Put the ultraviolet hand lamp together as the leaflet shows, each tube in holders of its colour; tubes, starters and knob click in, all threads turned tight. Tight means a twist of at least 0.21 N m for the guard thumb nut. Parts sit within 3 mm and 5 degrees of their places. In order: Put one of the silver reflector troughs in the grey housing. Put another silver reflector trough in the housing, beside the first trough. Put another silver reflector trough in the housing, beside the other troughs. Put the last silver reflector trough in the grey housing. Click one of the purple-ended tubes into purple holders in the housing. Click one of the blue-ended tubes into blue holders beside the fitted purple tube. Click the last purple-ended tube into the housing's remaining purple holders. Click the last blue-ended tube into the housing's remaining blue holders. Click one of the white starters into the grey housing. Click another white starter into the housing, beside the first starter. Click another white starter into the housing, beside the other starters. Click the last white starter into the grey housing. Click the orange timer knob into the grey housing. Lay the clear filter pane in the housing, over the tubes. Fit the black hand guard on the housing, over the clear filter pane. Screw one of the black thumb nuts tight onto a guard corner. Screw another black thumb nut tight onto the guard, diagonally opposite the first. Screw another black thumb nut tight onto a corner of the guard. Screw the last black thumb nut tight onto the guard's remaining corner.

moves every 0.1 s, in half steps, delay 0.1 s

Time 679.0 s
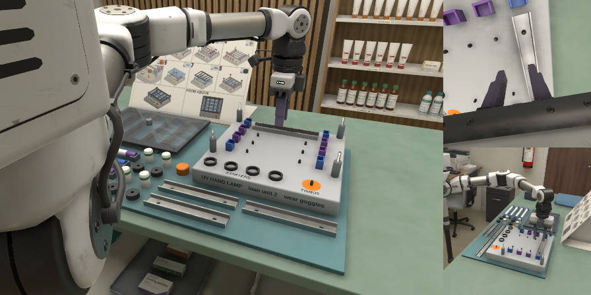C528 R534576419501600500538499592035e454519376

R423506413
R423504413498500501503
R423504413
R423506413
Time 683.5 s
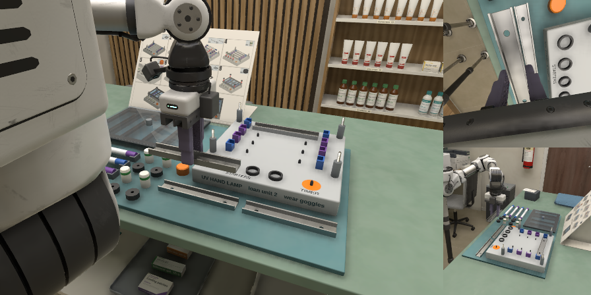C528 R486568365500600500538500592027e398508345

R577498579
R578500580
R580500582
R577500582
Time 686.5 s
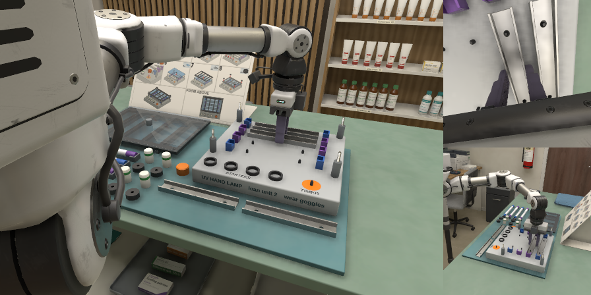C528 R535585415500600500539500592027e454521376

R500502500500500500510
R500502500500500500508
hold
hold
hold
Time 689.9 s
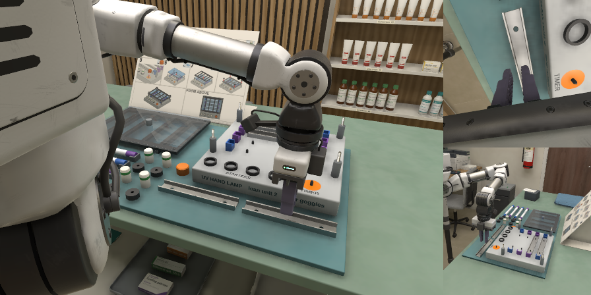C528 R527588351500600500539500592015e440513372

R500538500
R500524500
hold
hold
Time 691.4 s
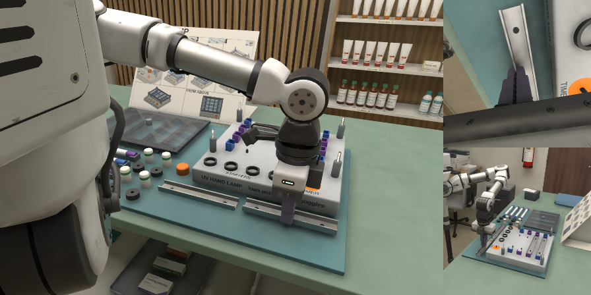C528 R527592351500600499539500592002e441515373

R500412506
R502414527
R504430553
R504458584
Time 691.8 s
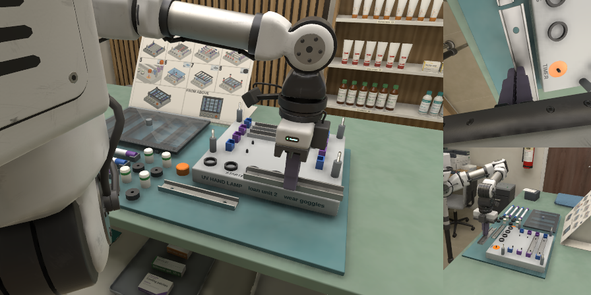C528 R527575354500600500539500592002e438508370

R506484604
R505498615
R507500617
R507500617
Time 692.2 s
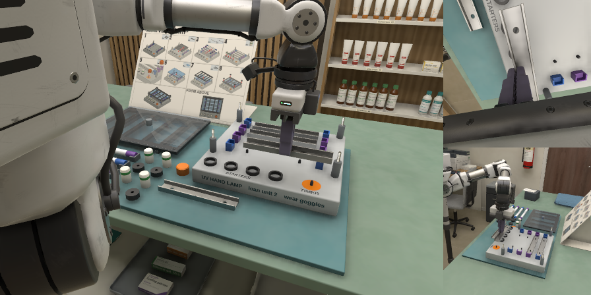C528 R528571375500600499539501592002e437509370

R507504614
R505520600
R505536578
R504548547
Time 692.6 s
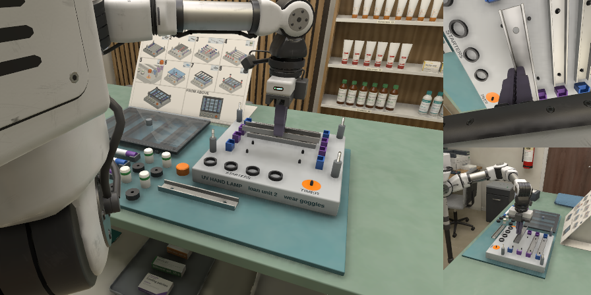C528 R529573397500600499539501592002e442513372

R502548520
R501530504
R500512500
hold
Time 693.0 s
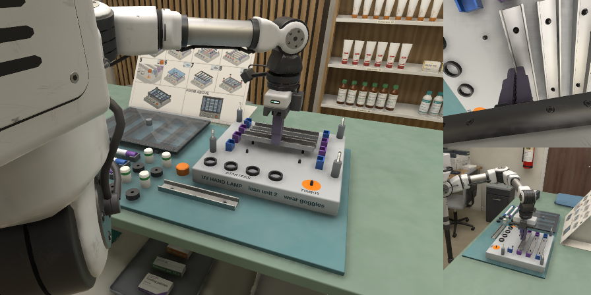C528 R530581402500600500539500592002e443517374

hold
R502502499
R502506499
R502510499
R500512500
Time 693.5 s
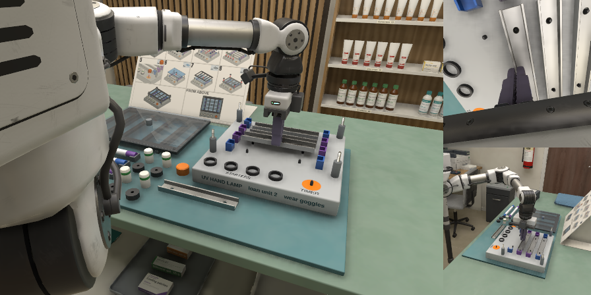C528 R530582401500600500539500592002e444518374

R500514500
R500514500
hold
R500504500
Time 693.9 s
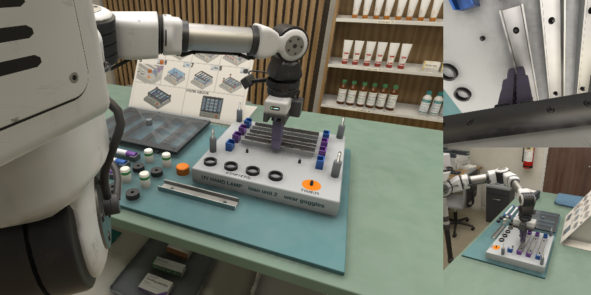C528 R530584401500600500539500592002e444519374

hold
hold
R500502500500500500512
hold
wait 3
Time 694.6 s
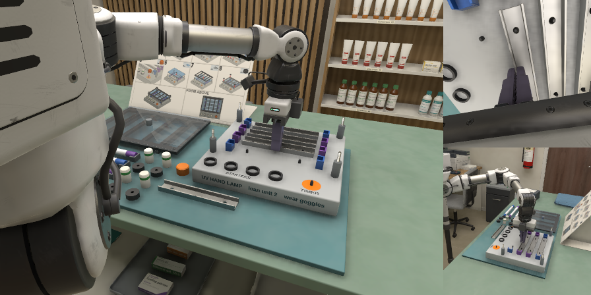C528 R530585401500600500539500592006e444519374

hold
R499488498
R499470498
R489456494
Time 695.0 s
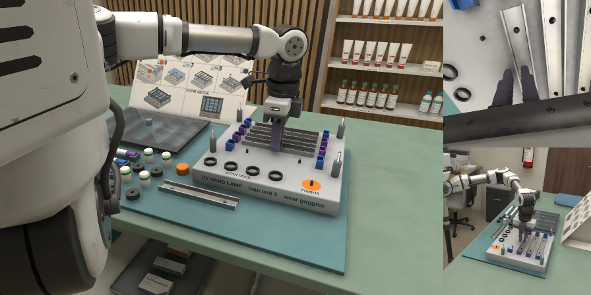C528 R530583401500600500539500592014e443519374

R474452483
R451462466
R432484450
R420502442
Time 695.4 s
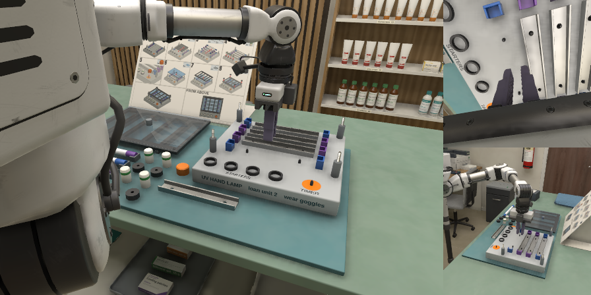C528 R523575396500600500539500592014e438514371

R417508439
R415508439
R415508436
R416508438
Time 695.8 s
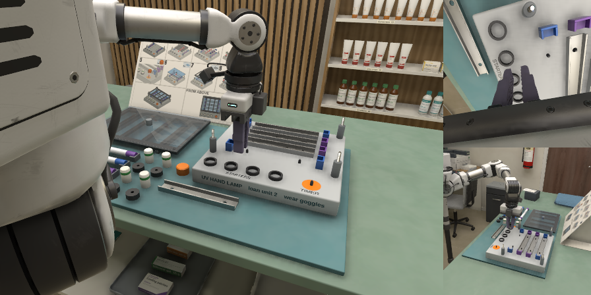C528 R506576384501600500539499592014e420512364

R416508438
R421514444
R432526450e434520446
R453536464
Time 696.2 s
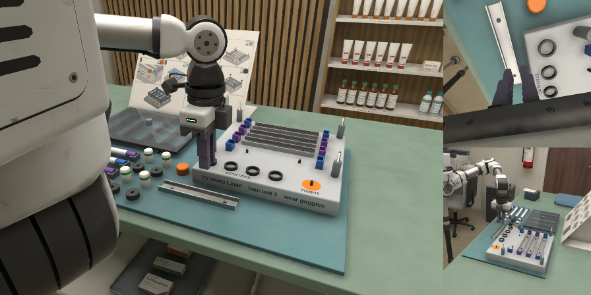C528 R489579372501600500539499592014e403513351

R474540483
R492532494
R499518498
hold
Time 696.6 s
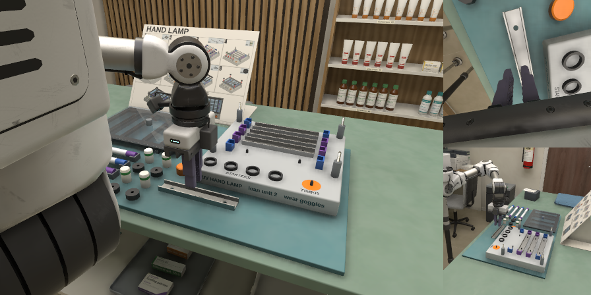C528 R484586368501600500539500592014e397517346

hold
R498516501
R498534501
R500542500
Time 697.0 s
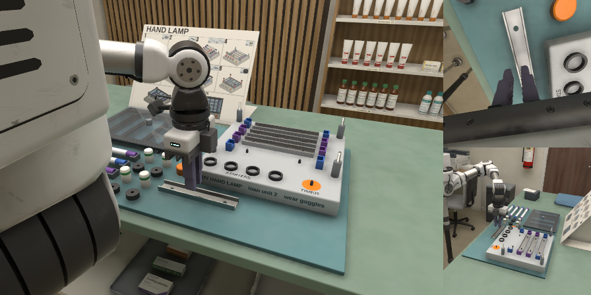C528 R484589368500600500539500592014e397519347

R502538499
R502524499
hold
hold
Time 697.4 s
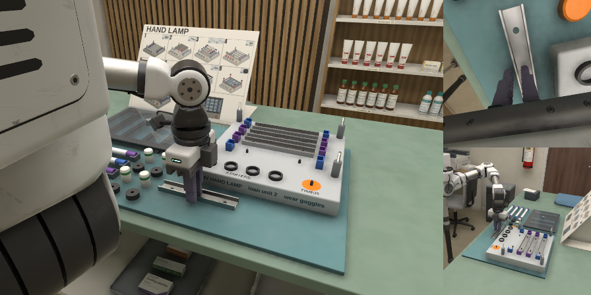C528 R484595368500600500539500592014e397521348

R498500501500500500486
hold
R500500500
hold
hold
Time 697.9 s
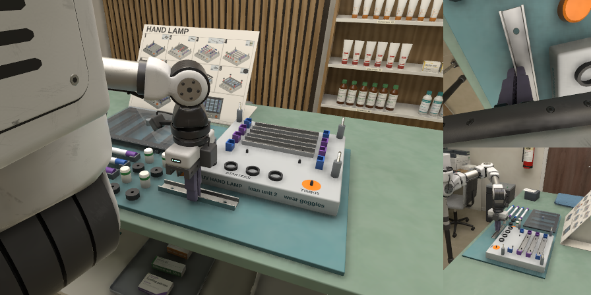C528 R484595368501600500539500592002e397521348

hold
R500476500
R503450503
R516428510
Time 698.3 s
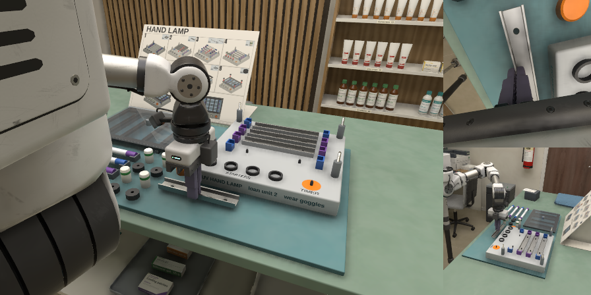C528 R484592368501600500539500592002e397521348

R534420518
R557424532
R577436542
R589444547
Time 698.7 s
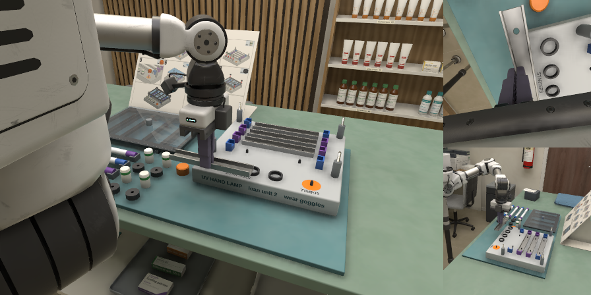C528 R493576373500600499539500592002e403513351

R592446550
R592446550
R589450550
R583464547
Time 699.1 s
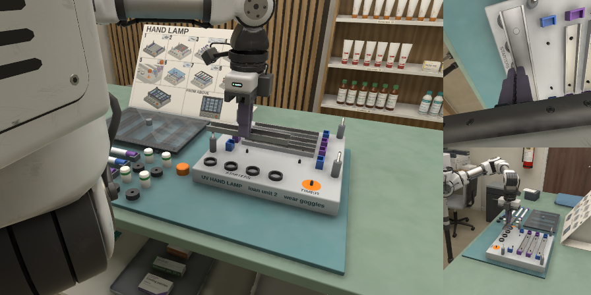C528 R512565383500600499539501592002e421508362

R574486542
R551520527
R526550514
R508570506
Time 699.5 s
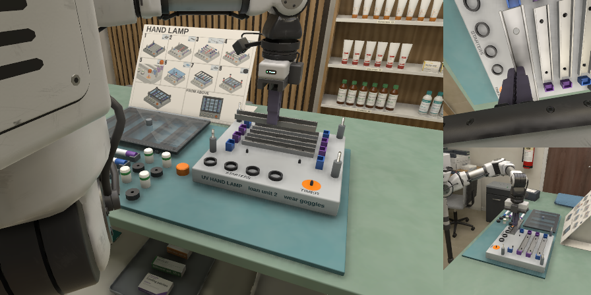C528 R525565390500600499539501592002e436507369

R503572503
R500564500
R499552498
R499530498
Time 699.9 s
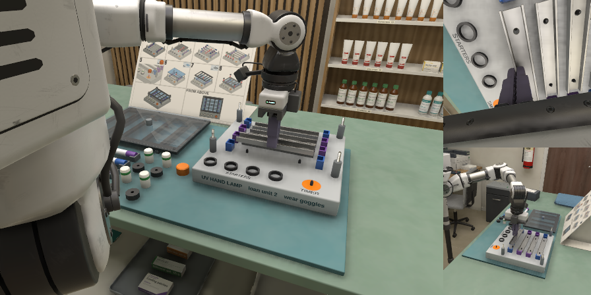C528 R525578391500600500539500592002e437513371

hold
hold
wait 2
R498502501
R498506501
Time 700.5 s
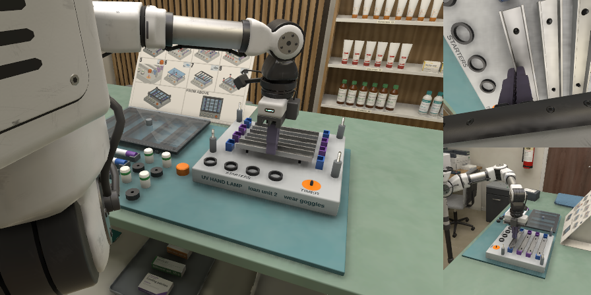C528 R525581391500600500539500592002e437515371

R498510501
R500512500
R500514500
R502514499
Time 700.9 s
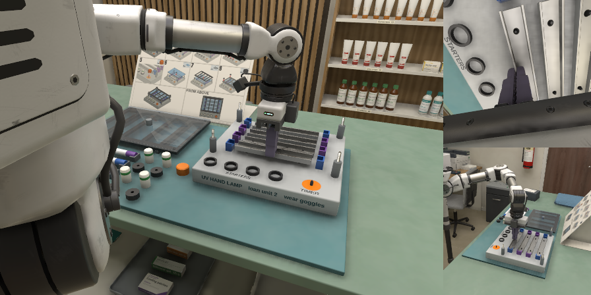C528 R525583391500600500539500592002e437516372

R502510499
hold
hold
R500502500500500500512
hold
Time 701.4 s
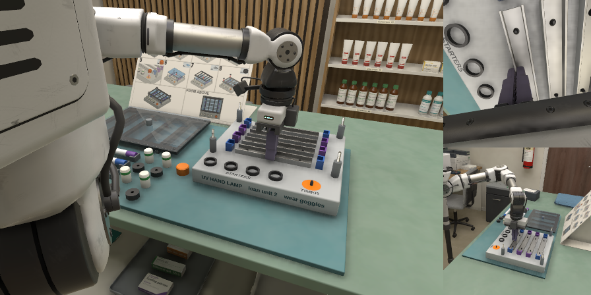C528 R525585391500600500539500592002e437517372

hold
hold
R500496500
R500478500
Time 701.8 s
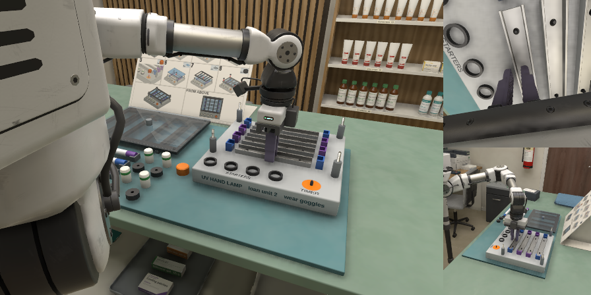C528 R525585391500600500539500592014e437517372

R498456501
R493434501
R483424505
R455434513
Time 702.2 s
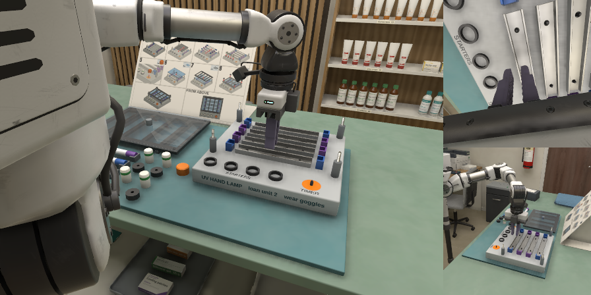C528 R524575391500600500539500592014e436513371

R426456519500500500503
R405480525
R398494526498500501505
R395502526
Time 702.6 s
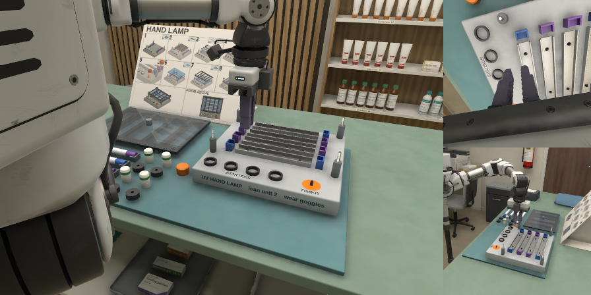C528 R509567395501600500539500592014e425509365

R393502527500500500507
R393502527
R393502527500500500508
R393502527
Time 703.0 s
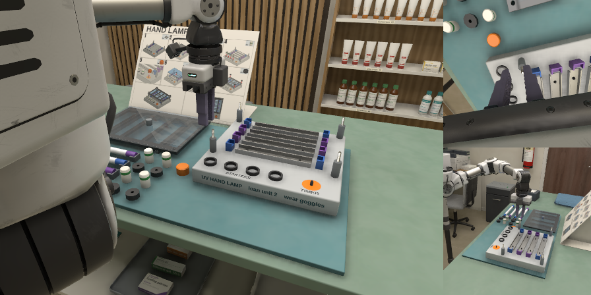C528 R487567401501600500539500592023e410511357

R393502527
R393502527
R393500527498500501503
R393500527
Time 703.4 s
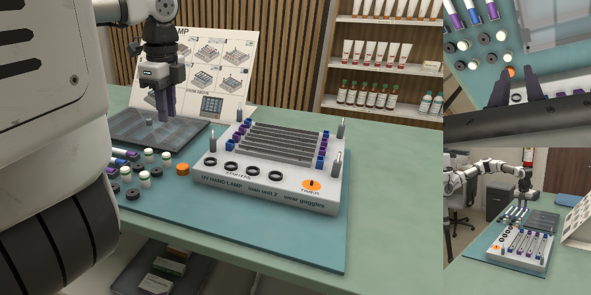C528 R465568406501600500539500592026e398513347

R393502527
R393502527
R393502527501500502503
R395504526
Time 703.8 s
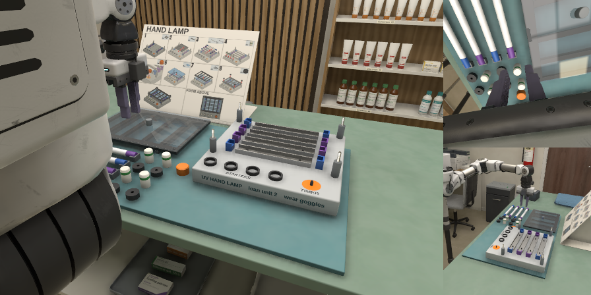C528 R443568412501600499539500592029e391516339

R399510525
R419526520
R444546515
R473560508
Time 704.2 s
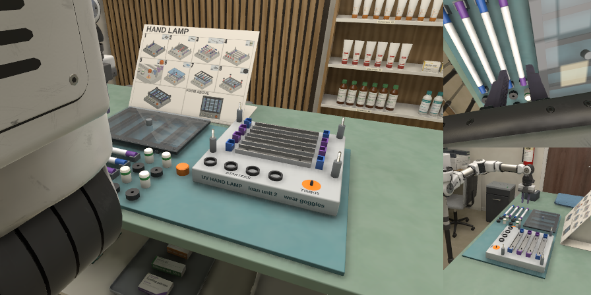C528 R424571417501600500539500592029e387518335

R490564504
R498558501
R500548500
R500528500
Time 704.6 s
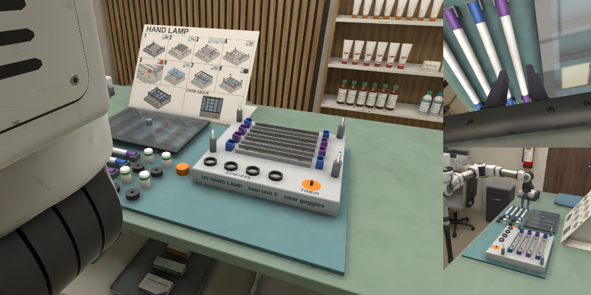C528 R422584417500600500539500592029e386525334

hold
hold
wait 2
R503514500
R504530499
